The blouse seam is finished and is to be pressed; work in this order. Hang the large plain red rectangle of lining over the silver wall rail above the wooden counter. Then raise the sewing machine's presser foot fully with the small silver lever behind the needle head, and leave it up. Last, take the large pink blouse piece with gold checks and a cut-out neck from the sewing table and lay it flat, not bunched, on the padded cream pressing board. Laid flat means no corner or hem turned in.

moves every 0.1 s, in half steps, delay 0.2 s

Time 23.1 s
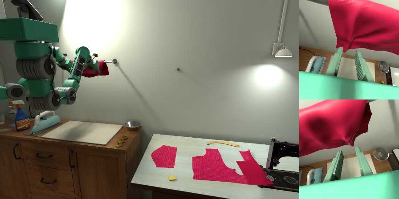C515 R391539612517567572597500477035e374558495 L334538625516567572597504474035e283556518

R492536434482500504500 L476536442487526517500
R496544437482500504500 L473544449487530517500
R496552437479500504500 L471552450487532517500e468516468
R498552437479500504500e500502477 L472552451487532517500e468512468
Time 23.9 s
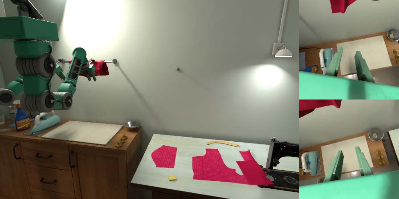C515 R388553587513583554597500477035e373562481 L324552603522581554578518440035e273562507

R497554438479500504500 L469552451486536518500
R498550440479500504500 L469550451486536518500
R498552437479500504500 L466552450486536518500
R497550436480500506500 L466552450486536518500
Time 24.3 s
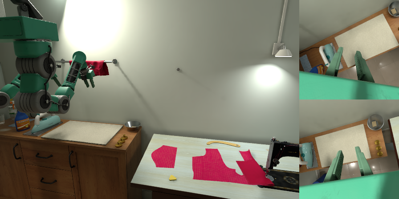C515 R387563574510590543597500477035e373564473 L318562594523588541559521422035e269564501

R498552437480500506500 L466552450486536518500
R498550437480502503500 L466552450486536518500
R497550438480500503500 L468552452486536518500
R497550438479500504500 L466552453487536517500
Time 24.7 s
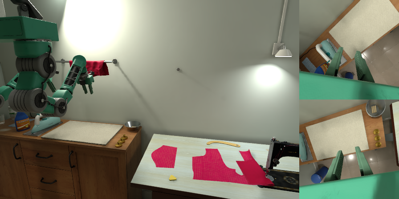C515 R387573562507595531597500477035e372566465 L311573584520594527535519408035e265564495

R500550439480500506500 L466550453487534517500
R498550437480500506500 L465550451487534517500
R496550437482500504500 L465550451487534517500e486500471
R497548438480500503500e496502474 L466548453487532517500e486502471
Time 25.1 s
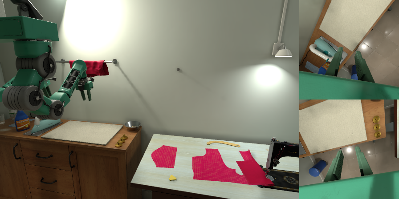C515 R386583550504598518597500477035e371566457 L305583575514598514509513401035e261564489

R498544444482500504500 L467542459489528516500e489504474
R499536453485500502500 L473536465490524514500e491504478
R499528465489500502500 L480528475494518509500
R498518478493500500500 L487518482496512505500
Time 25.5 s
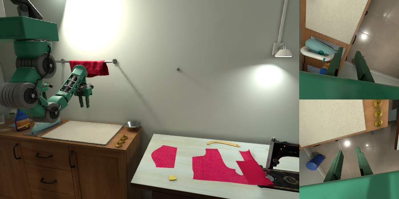C515 R385592538501600505597500477035e370567449 L298592566504600504487505401035e259564483

R499508491
R499502498498500501500 L499502498
R500500500
hold
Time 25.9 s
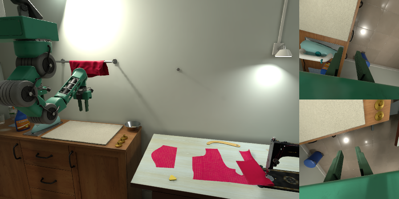C515 R385596533501600500597499477035e370567446 L295596562501600501477501403035e257564480

hold
E495508
E482528
E468550
E462560
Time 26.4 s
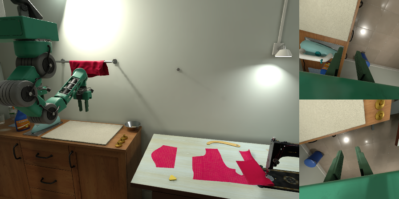C515 R385596533500600500597500477035e370567446 L295596562501600501477501403035e257564480

E469548
hold
hold
hold
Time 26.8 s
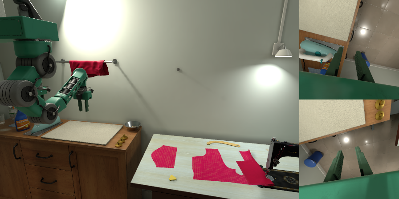C515 R385596533500600500597500477035e370567446 L295596562501600501477501403035e257564480

hold
hold
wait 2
B500498500
B501495500
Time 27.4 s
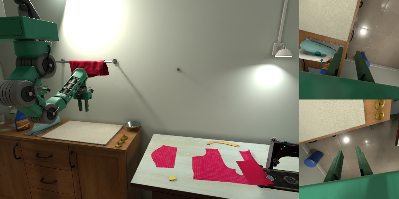C515 R385596533500600500597500477035e370567446 L295596562501600501477501403035e257564480

B501491500
B502486500
B503482500
B504477500
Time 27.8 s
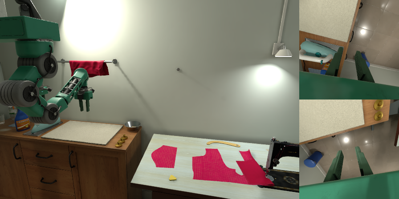C515 R388596533500600500597500477035e373567446 L298596562500600501477501403035e261564480

B504474500
B504469500
L501500499499500501500 B505465500
B506461500
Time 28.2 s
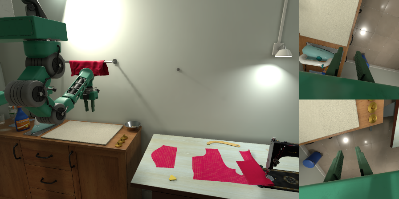C515 R397596532500600500597500477035e381567445 L307596561501600501477501403035e268564479

L503500500 B507458500
B507454500
B507451500
B508447500
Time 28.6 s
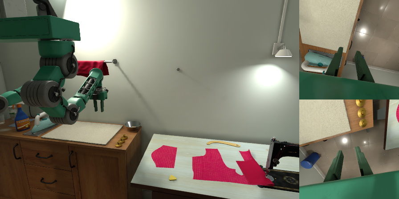C515 R414596531500600500597500477035e396567444 L324596560500600500478500403035e284564478

B508444499
B509441499
B509438500
B510436500
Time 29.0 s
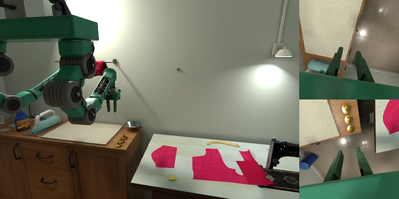C515 R440596528500600500597500477035e425567441 L350596557500600500477500403035e312564476

B510434500
B510431500
B511429500
B511427500
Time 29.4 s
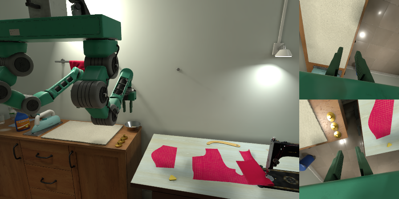C515 R467596526500600500597500477035e452567439 L377596555500600500477500403035e340564474

B511426500
B511425500
B512423500
B512423499
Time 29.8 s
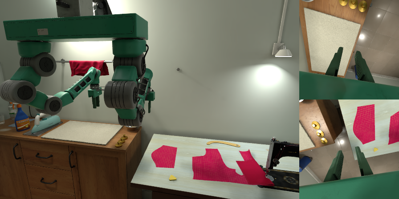C515 R494596524500600500597500477035e475567437 L404596553500600500477500403035e363564472

B512421499
B512421500
B512421500
B512421500
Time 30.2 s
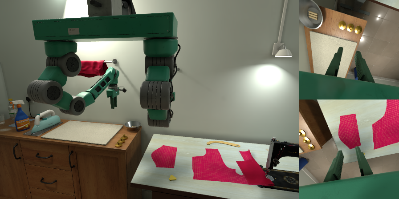C515 R527596521500600500597500477035e508567434 L437596550500600500477500403035e395564469

B511422500
B511423500
B511424500
B512425500
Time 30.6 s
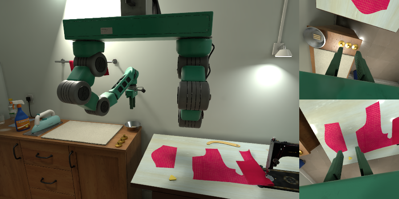C515 R560596518500600500597500477035e541567432 L470596547500600500477500403035e429564466

B511426500
B511427499
B511429499
B511431500
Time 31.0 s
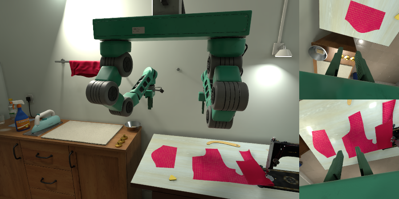C515 R592596516500600500597500477035e572567429 L501596545500600500477500403035e460564464

B510434500
B509437500
B509438500
B509442500
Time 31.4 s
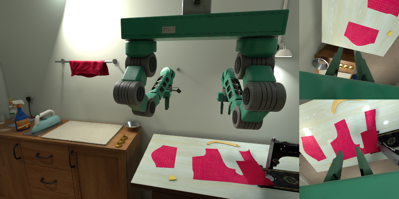C515 R623596513500600500597500477035e608567426 L533596542500600500477500403035e496564461

B508444500
B508448500
B507451500
B507455500
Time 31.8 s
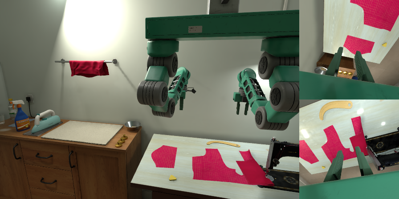C515 R647596511500600500597500477035e631567424 L557596540500600500477500403035e519564459

B506459500
B506462500
B505466500
B504470500
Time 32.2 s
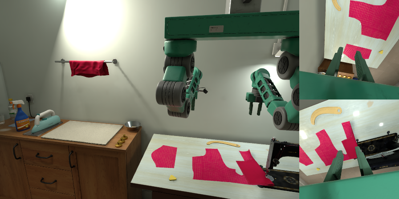C515 R663596509500600500597500477035e645567423 L573596539500600500477500403035e533564458

B504474500
B503478500
B503483499
B502487500
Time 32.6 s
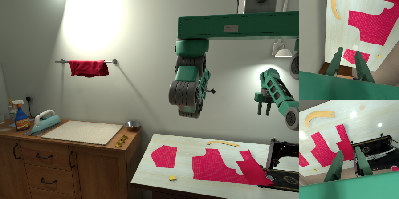C515 R675596508500600500597500477035e658567421 L585596537500600500477500403035e546564456

B501492500
B501496500
hold
hold
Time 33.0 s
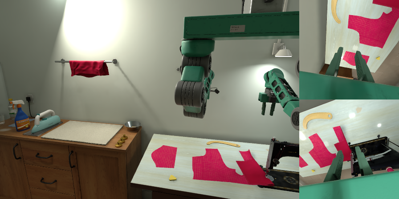C515 R680596508500600500597500477035e664567421 L590596537500600500477500403035e552564456

hold
hold
hold
R496510496496500501500
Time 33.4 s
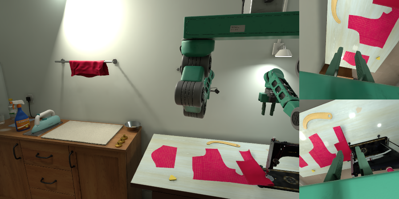C515 R680596508500600500597500476035e664567421 L590596537500600500477500403035e552564456

R494522490491500502500
R486544481484500503500
R479564470477500504497
R471584462470500508500e500492500 Le500502500
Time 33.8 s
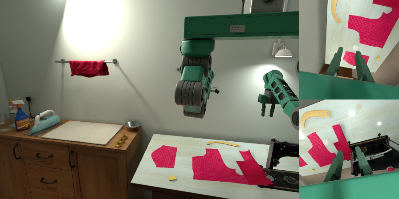C515 R679599507499600496597500476035e664566421 L590596537500600500477500403035e552564456

R470596454465500509500e501492507 Le500504500
R469598453463500509500
R470598452461498508500
R474592450461498508500
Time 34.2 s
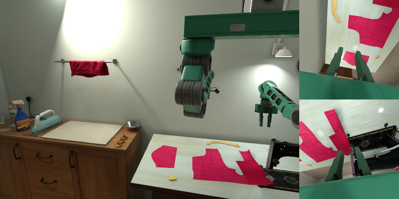C515 R674616499494597475597500477032e665565421 L590596537500600500477500403035e552564456

R477588448463500509500
R483580448463500509500
R486576448463500509500
R490566453467500508500
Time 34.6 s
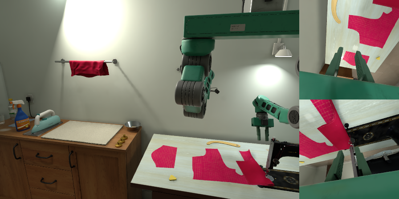C515 R669634489489586451597500477032e665567426 L590596537500600500477500403035e552564456

R491556460471500507500
R493540471480500505500
R495526483487500504500
R498512491
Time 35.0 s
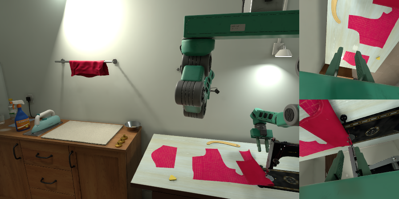C515 R667647480484571431597500477032e666567436 L590596537500600500477500403035e552564456

hold
hold
hold
hold
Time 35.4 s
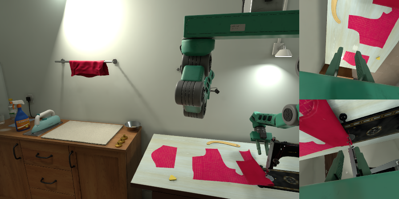C515 R666649479484569430597500477032e667568437 L590596537500600500477500403035e552564456

R499504490497500500500
R500512479494500500500e500498497
R499520463491500502500e500498494
R500524457491500502500e500496494 Le500500500
R498524459493500501500e499496490 Le500504500
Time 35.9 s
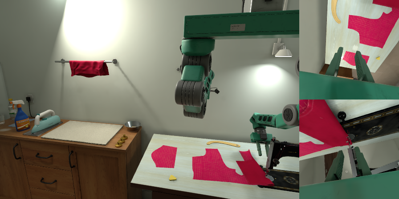C515 R666650476484568428597500477032e666568436 L590596537500600500477500403035e552564456

R495522464496500501492
R494518473
R497514479
R499508490
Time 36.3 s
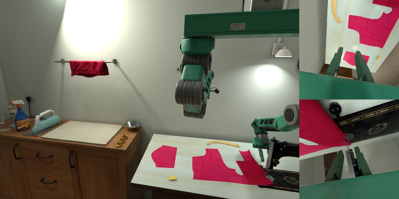C515 R665655468483564425597500477032e666567434 L590596537500600500477500403035e552565456

R499504496
hold
R500500500500500500486
hold
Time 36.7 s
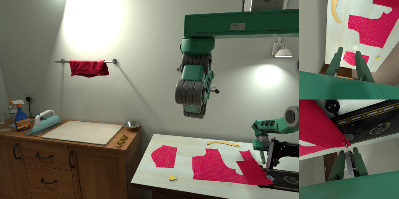C515 R665656466483564425597500477024e666568432 L590596537500600500477500403035e553565456

hold
hold
hold
hold
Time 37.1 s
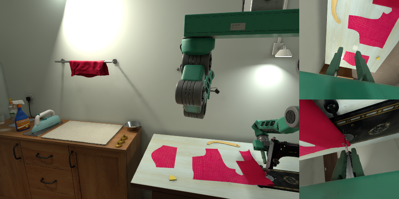C515 R665656466483564425597500478014e666568432 L590596537500600500477500403035e553565456

hold
R496498501500502500500
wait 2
R497498503
R498496507503502500500
R499492514504502499500
R502486523507502499500
R503480530509502498500
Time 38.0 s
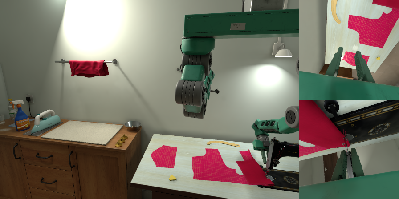C515 R666656466483566426598500478014e666568432 L590596537500600500477500403035e553564456

R503476530511502498500
R503474530513502496500
R503470527513502496500
R502468523511502498500
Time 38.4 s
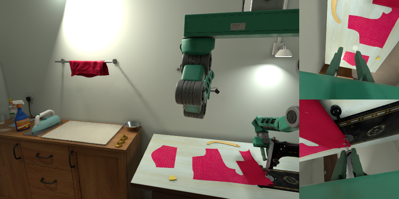C515 R667653470485571431598500478014e666568430 L590596537500600500477500403035e553565456

R502466517511502498500
R501468513513502499500
R500474508510502499500
R500480506506500500500
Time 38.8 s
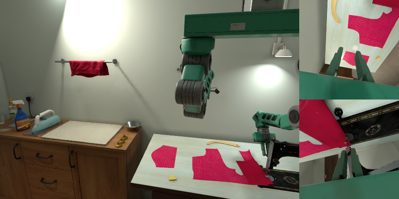C515 R667647474486576437597499477012e665566426 L590596537500600500477500403035e552564456

R500490506503500500500
hold
hold
R500496503
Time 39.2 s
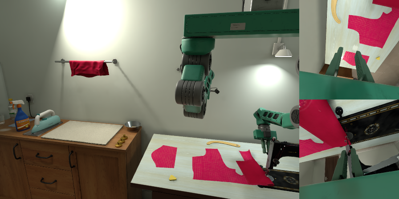C515 R667645474486579440597500477012e665565423 L590596537500600500477500403035e553565456

R500494503
R500492503
R500492503
R500500500
R501504501
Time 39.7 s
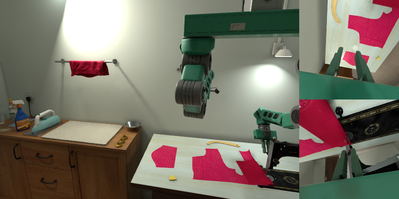C515 R667644474486579440597500477012e665565423 L590596537500600500477500403035e552565456

hold
hold
R501500499
hold
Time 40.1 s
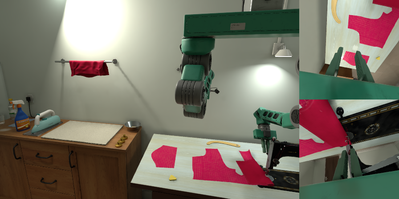C515 R667644474486579440597500477010e665565423 L590596537500600500477500403035e552565456

R501500499500500500517
R501500501
hold
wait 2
R499500499
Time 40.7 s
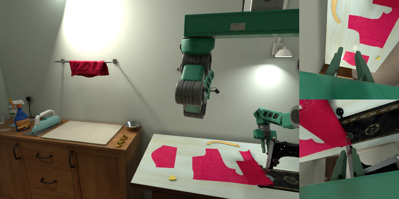C515 R667644475486579440597500477020e665565423 L590596537500600500477500403035e553565456

hold
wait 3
R500504500
R500512497
R500520494500500500483
